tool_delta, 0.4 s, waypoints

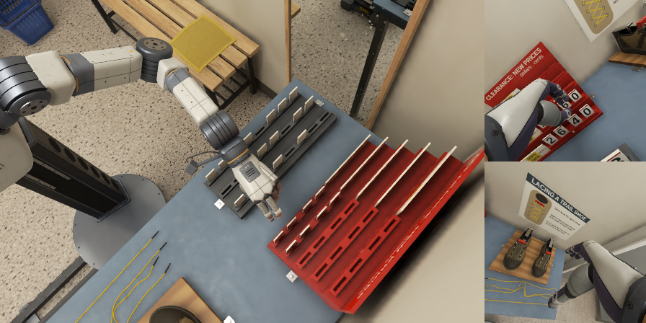R -479 484 -63, 0 100 0, 56 0 -83, 96, tips 15 -12 123, 21 106 124, 4 106 125, -13 107 122, -28 104 102. L -53 851 212, 25 91 -33, -53 42 74, 16, tips 16 -44 123, 21 -75 125, 4 -76 125, -9 -33 67, -20 -33 62. Base. Camera 990, -12 92 36, 99 13 0

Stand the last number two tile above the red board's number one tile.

R500500500500500500500 L490591489501500499499t500500500i500500500r500500500l501499500 B500500500
